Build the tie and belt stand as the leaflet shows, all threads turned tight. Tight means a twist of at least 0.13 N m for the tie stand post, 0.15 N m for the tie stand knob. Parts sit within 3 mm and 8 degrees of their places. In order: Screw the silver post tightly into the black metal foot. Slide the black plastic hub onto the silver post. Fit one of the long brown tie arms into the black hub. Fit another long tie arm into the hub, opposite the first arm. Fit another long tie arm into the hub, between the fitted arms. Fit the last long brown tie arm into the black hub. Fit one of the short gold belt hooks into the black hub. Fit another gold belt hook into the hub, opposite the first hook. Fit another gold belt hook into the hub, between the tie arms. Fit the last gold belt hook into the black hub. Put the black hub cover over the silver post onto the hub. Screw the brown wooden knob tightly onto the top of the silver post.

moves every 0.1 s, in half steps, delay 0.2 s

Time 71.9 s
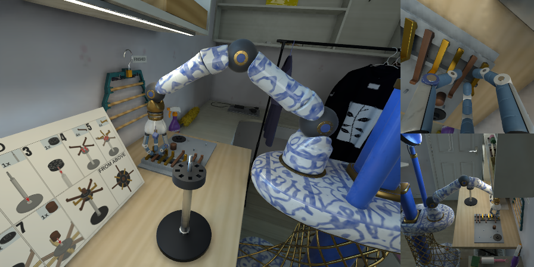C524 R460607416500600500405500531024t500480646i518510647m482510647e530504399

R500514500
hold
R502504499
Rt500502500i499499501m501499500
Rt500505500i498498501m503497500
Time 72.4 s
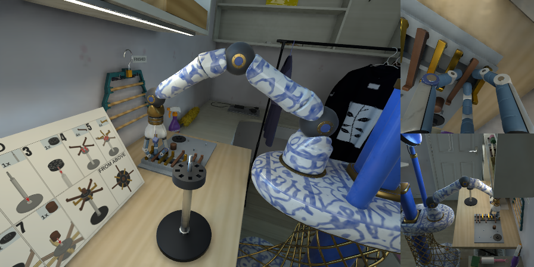C524 R460611416500600500405500531023t500480646i516510646m484510646e529506400

R500502500i497498501
Rt500502500i497498501m503498501
Rt500503499i498498499m502498499
Rt500508496i492494495m507495496
Rt500510495i490493493m509493494
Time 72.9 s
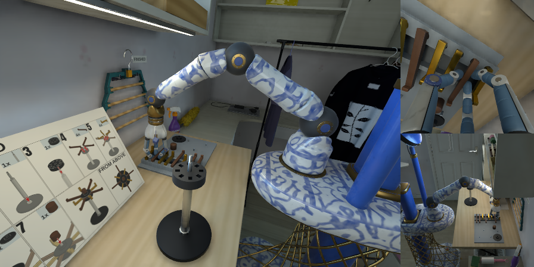C524 R460611416500600500405500531017t500483647i513508647m486509646e529506400

Ri492494494
R500496500t500511496i495493497m505494497
R500486500t500510496i496494497m505495497
R500474500
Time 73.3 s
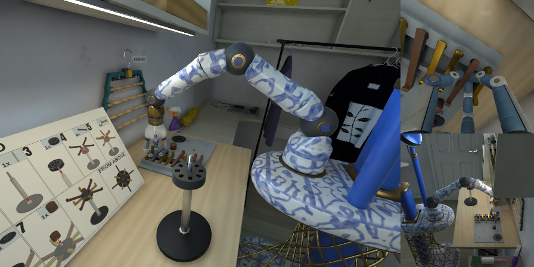C524 R460611416500600500405500531008t500484646i507507643m492507644e529506400

R502464499
R500460500
R500462500
R501468502
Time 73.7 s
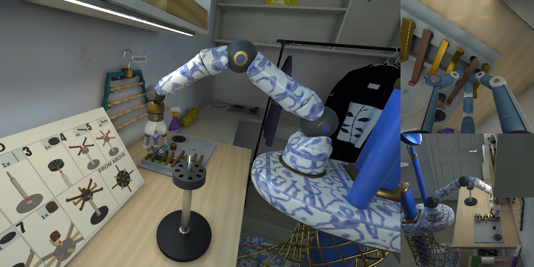C524 R460606416500600500405500531008t500484647i507507643m493507644e530504399

R501480502
R500494500
hold
hold
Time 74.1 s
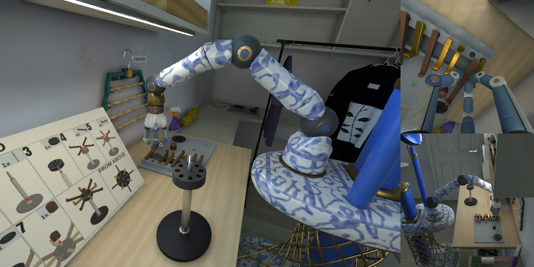C524 R460599416500600500405500531008t500484647i507507643m493507644e532501399

R503484490499494503500
R507468478500484506500
R514460456504466516500
R520460435504450522500
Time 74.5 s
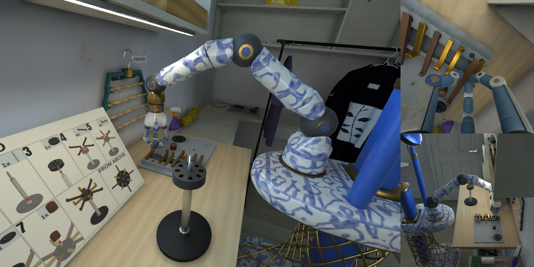C524 R460597414498600500404499527008t500484647i507507643m493507644e533500399

R524456416508436527500i495494496m505494496
R525452401513424529500t500512494i493493495m507493495
R526448394519418527500t500513493i492492494m508492494
R525448395520418520500t500514493i491492494m509492494
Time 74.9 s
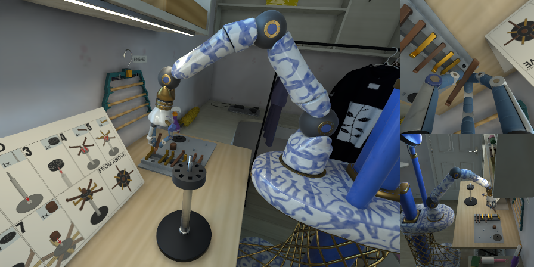C524 R464588399479598501403480485008t500484647i506507643m493507643e545485394

R519446392523416515500
R518444393523418511500
R518444393524418506500
R516446394523416504500
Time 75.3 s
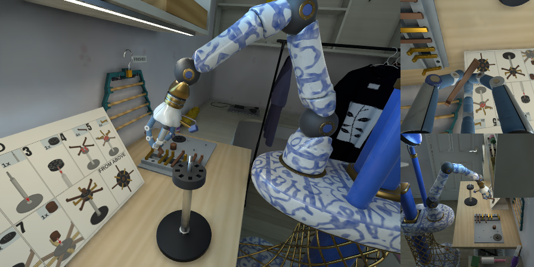C524 R469575374464593498437474427007t500484646i506507643m493507643e559475389

R518446395524416502500
R523446395527418498500
R530448397530418495500
R537452399531418491500
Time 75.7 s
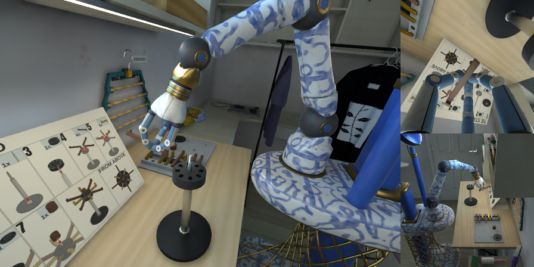C524 R473563350465593492496490401007t500484646i506507643m493507643e565472386

R545458402530422484500
R551466408531426480500
R547484425525438480500
R537504444517452483500
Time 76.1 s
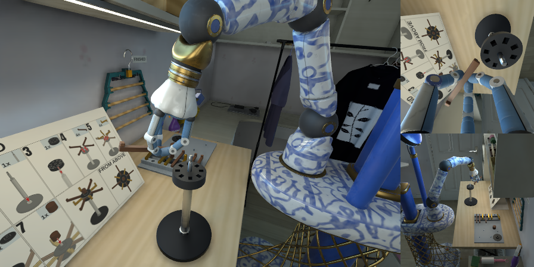C524 R483553328477597497555510417007t500484646i506507643m493507643e562474380

R520524469509472490500t500511495i495492496m506493496
R507536491503492497500t500509496i497494498m503495498
R500524500
Rm504495497
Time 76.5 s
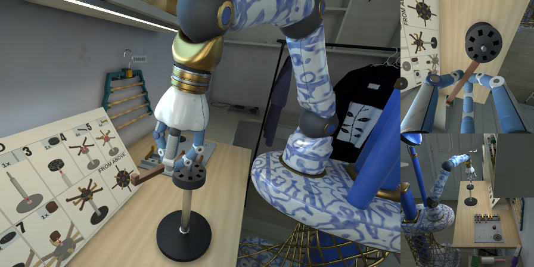C524 R490555318486599502578512439007t500484647i506507643m493507643e556479374

R501500502i496494497
R501500502
hold
hold
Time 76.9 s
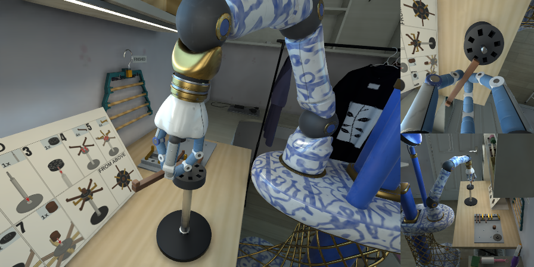C524 R490557318487599502578512439008t500484647i506507644m493507644e555479374

hold
R500506500
R499512498
R499518498
R500520500502498499500
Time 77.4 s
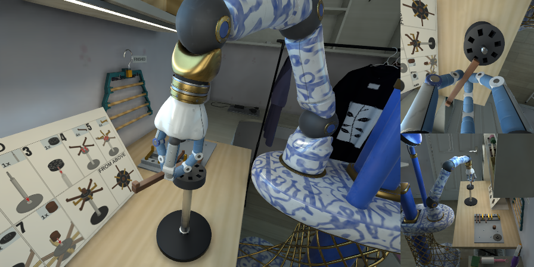C524 R490558318487599502578512439008t500484647i506507644m493507644e555479374

R501522502
R503520501
R502512499
hold
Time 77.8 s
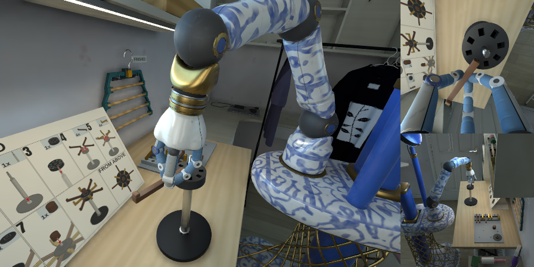C524 R490563318487599503579512439008t500484647i506507644m493507644e554480373

R500500500
hold
hold
Rt500506497i500496499m500497499
Rt500500499i507500502m494500502
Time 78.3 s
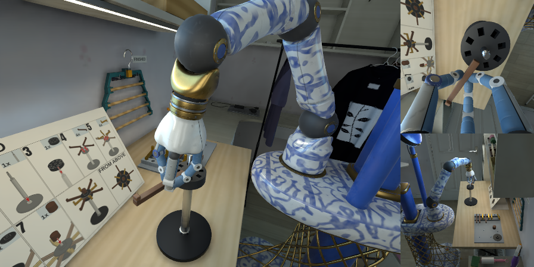C524 R490564318487599503579512439008t500484647i506507644m493507644e554481373

Rt500496500i511503503m490503503
Rt500496500i512503503m489503503
Rt500496500i510503502m491503502
Rt500498500i504502501m496502501
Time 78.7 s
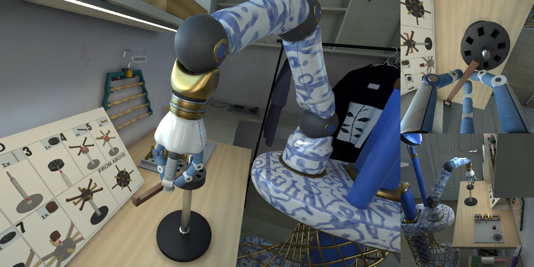C524 R490564318487599503579512439018t500481647i513509646m487509646e554481373

Rm499501500
Rt500501500m501500500
hold
hold
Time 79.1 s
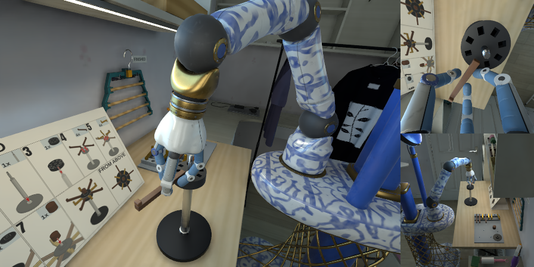C524 R490564318487599503579512439027t500478647i518511646m481511647e554481373

R500496500i502500501
R500492500
R501478502i501500500
R500462504498502501500
R496454517493514505500i499500500
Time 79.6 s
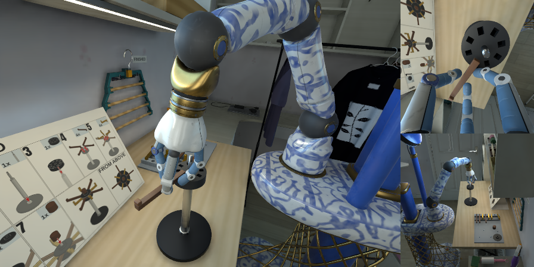C524 R490563318487599503579512439026t500479647i519511647m482511647e554480373

R488454537486528509500
R481466563476546515500i499499500
R477480581468562518500
R479498591467572515500
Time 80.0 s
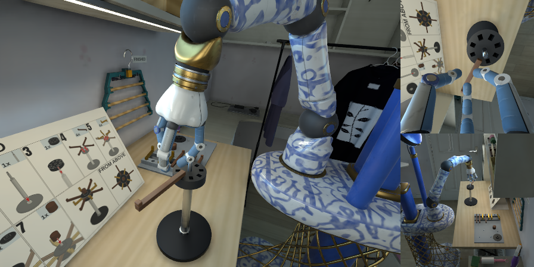C524 R488553323482598497567511427026t500479647i518511647m482511647e559476377

R484516594467576508500
R489534596469578503500
R495546596472580500500
R499556594476580498500
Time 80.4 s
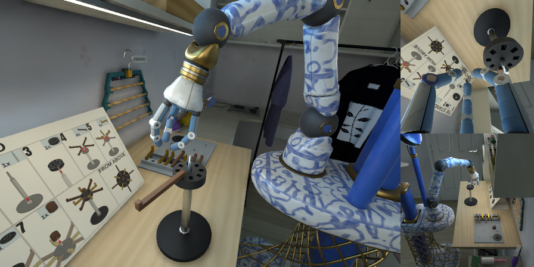C524 R483554343468594488517493402025t500479647i518510647m482511647e571469386

R501564594479580495500
R503564593478578493500
R503566593480578493500
R503564593481580488500
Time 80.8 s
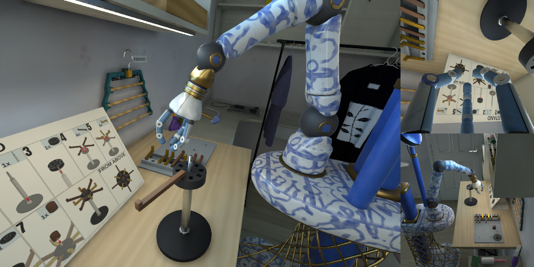C524 R483567365464593491457475413025t500479647i518510647m482511647e574468389

R500560590480580486500
R498556591482580481500
R497552589485578476500e443530507
R493548584489574470500
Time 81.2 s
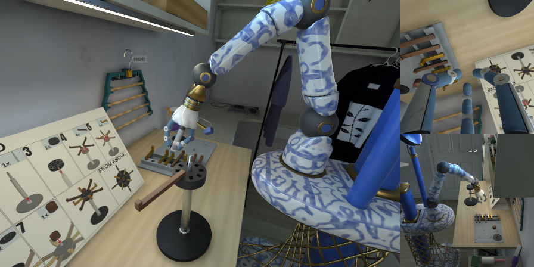C524 R483582386470595497413472460025t500479647i518510647m482511647e568471392

R492546580492572467500
R493546567496560472500
R495544549499544479500
R497542527500524489500
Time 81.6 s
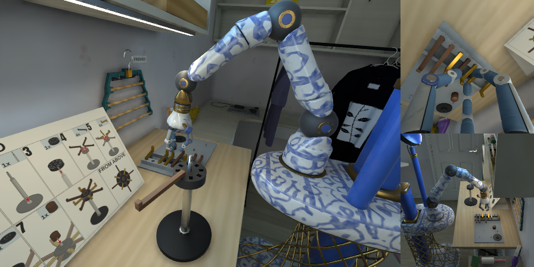C524 R482593404493600499401493515025t500479647i518510647m482511647e553479394

R499538509
R500520500
R502506499
hold
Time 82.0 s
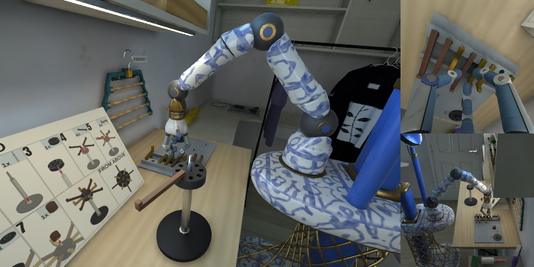C524 R482602409500600500405500530025t500479647i518510647m482511647e544487396

hold
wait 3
R497512499500502500500
R497524499
R498528501
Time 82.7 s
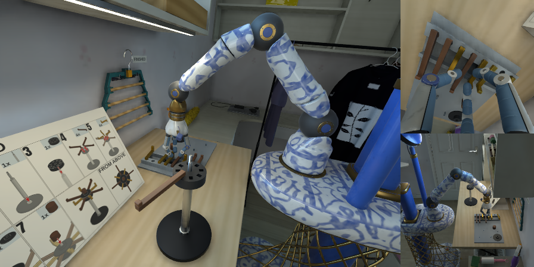C524 R482602409500600500405500530025t500479647i518510647m482511647e544487396

R500526500
R500526500
R500524500
R502514499
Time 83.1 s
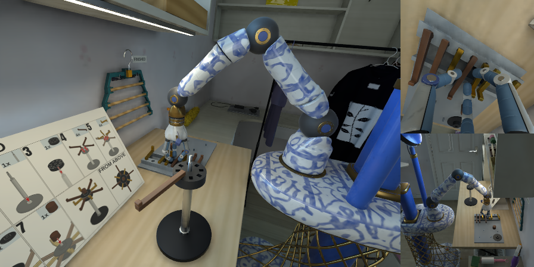C524 R481608409500600500405500531025t500479647i518510647m482511647e541490396

Ri501501500
hold
Rt500503500i499499501m501498501
Rt500505500i498498501m503497500
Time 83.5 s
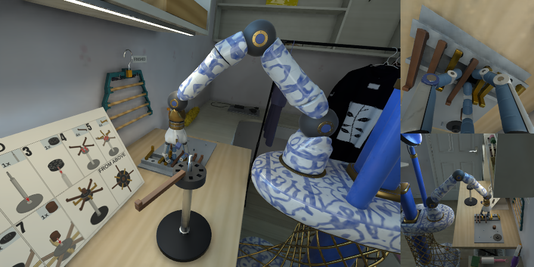C524 R481611409500600500405500531023t500479647i516510646m483511646e539491396

Rt500505500i497498501m504497500
Rt500501500i500499500m501499500
Rt500505497i495496497m506496497
Rt500510495i489493493m512492493
R500498500t500509495i491494494m510493494
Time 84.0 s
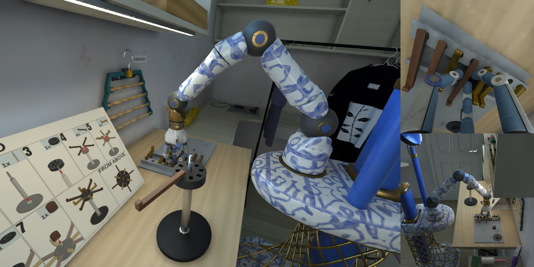C524 R481611409500600500405500531017t500483647i513509647m486509647e539491396

R500486500t500510495i494494496m506494496
R500474500i499494499m501495499
R500464500t500511495m500494499
R500460500i500493499
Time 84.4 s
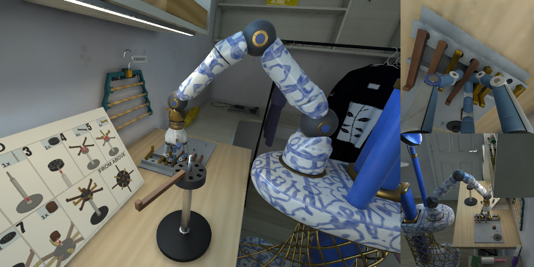C524 R481610409500600500405500531008t500484646i507507643m493507643e540491396

R500462500
R501468502
R501482502t500509496i496495497m505495497
R500494500
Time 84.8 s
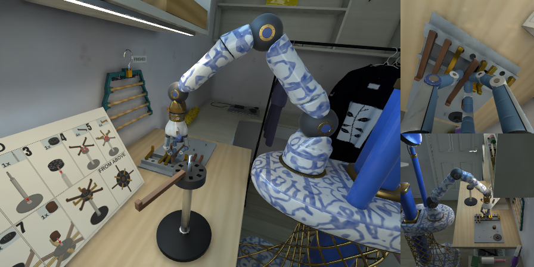C524 R481602409500600500405500531008t500484646i507507644m493507644e544487396

hold
hold
R504484494500500504500
R508468482499502509500
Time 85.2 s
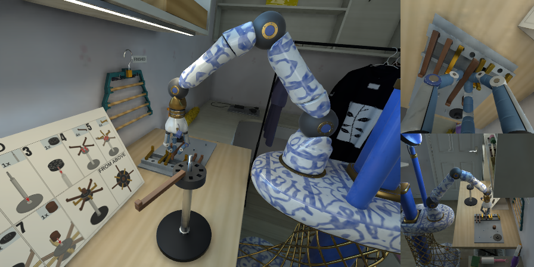C524 R481599409500600500405500531008t500483646i507507643m493507644e545486395

R518460461499504520500
R527456441499506530500
R535448423498510535500
R539444411494512534500
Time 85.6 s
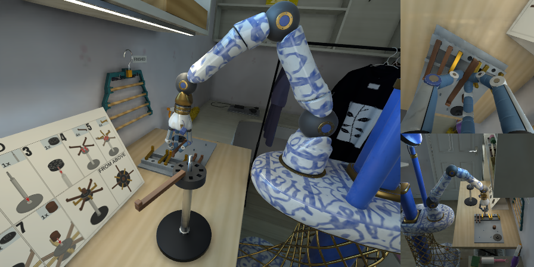C524 R484592403488599499406489533008t500483646i507507643m493507644e552480393

R538442407490514525500
R538438407488514513500
R536436408485514501500t500511495i494494496m505494496
R535436410486516492500t500512495i493493495m507493495
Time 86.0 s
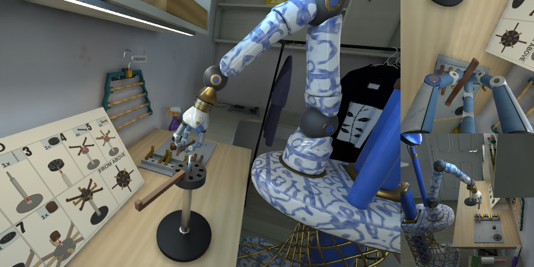C524 R492579383466594497415471543008t500483646i507507643m493507644e574469387

R531434412490516480500t500513494i492492494m508492494
R529432412494514468500i492492494
R525432412498512456500
R522436417502510448500
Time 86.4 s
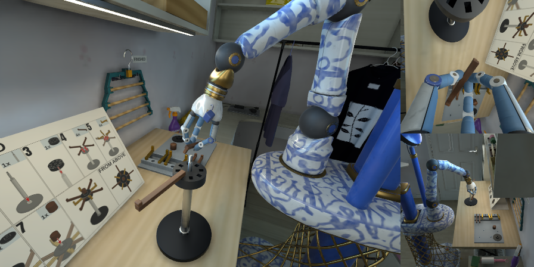C524 R500564363474596493418482555007t500484646i506507643m494507643e586465386

R518458429505506451500
R515484443505504457500
R507512467504504475500
R501530491501502491500
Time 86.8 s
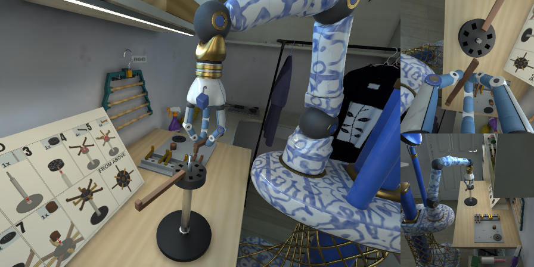C524 R506553346508600497421508560007t500484646i506506643m494507643e576468379

R501522502t500511495i494494496m506494496
R501508502t500509496i497495498m503495498
hold
Rm504495497
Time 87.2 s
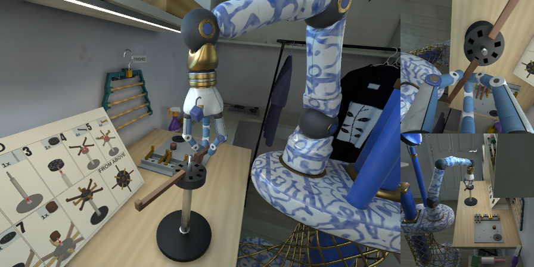C524 R507557343515599498422513562007t500484646i506507643m494507643e569471376

Ri496495497
hold
hold
R497500503498496501500
R495502508496492501500
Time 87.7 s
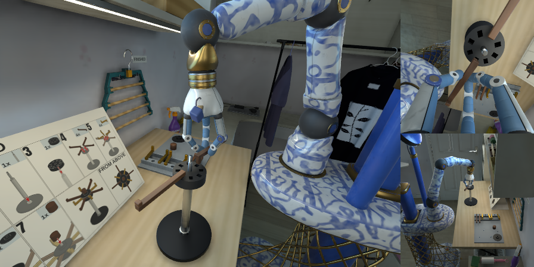C524 R507558343515599497422513561008t500484647i507507643m493507644e569471376

R496508506496494501500
R499512503
R500516500
R500518500
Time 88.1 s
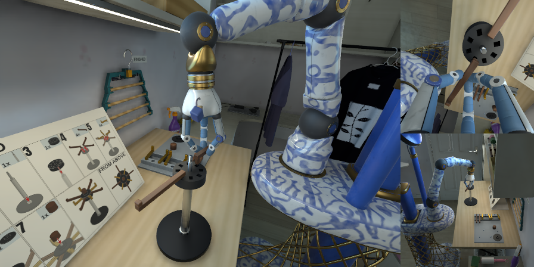C524 R506559344514599496420514558008t500484647i507507643m493507644e569471376

R500518500
R499516498
R499510498
R502504499
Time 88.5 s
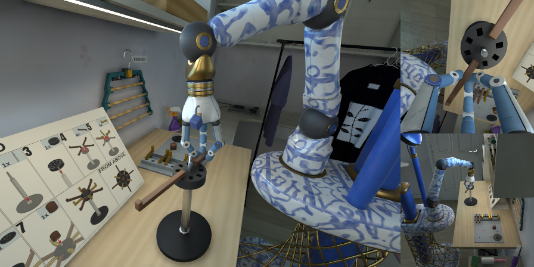C524 R506563344514599496420514558008t500484647i507507643m493507644e568472376

hold
hold
hold
Rt500506497i500497499m500497499
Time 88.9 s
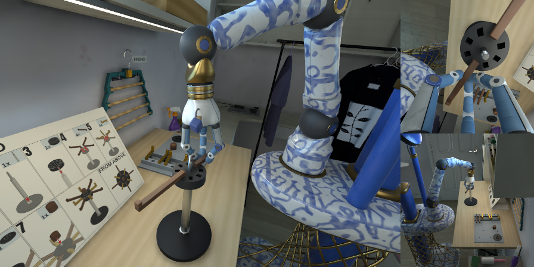C524 R506564344514599496420514558008t500484647i507507643m493507644e568472376

Rt500500499i506501502m494501502
Rt500496500i511503503m489503503
Rt500496500i511503503m489503503
Rt500496500i510503502m491503502
Rt500499500i504502501m496502501
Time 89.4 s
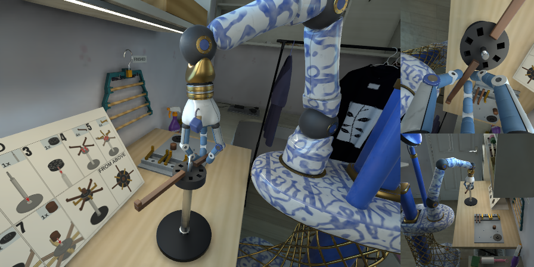C524 R506564344514599496420514558018t500481646i513509645m487509646e568472376

Rm499501500
hold
Ri503501501
hold
R500498500
R500492500
R500476500
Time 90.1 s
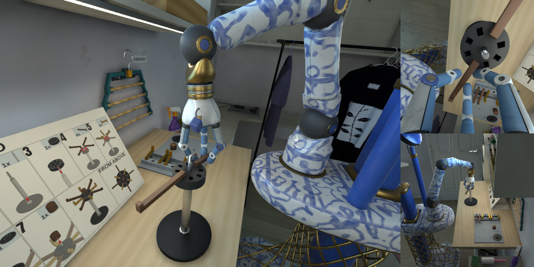C524 R506564344514599496420514558026t500479646i517510646m482511647e568472376

R499464503i503500501
R493468522498496511500i500499500
R489480545496492525500m501499500
R485506568496490536500t500504499i494497498m505497498
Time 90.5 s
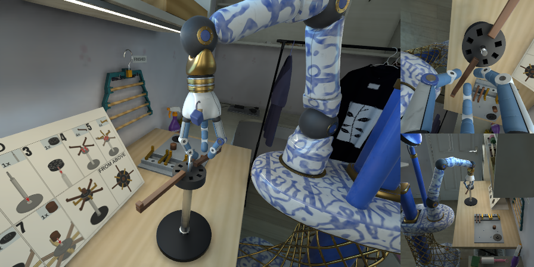C524 R506559344514599496420514558027t500479646i520511647m482511647e569471377

R478534585495488544500t500501500i498500500m501499500
R479550593498486541500i499500500
R486558595503484531500
R491568595510484520500
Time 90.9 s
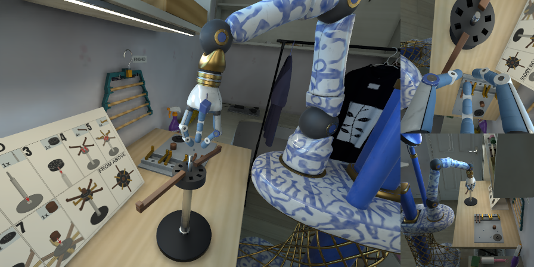C524 R501561358489599492415494552022t500481646i517509646m484509646e581467384

R494572592512486508500
R493572590511486496500
R492570593511488485500
R491568589510490475500
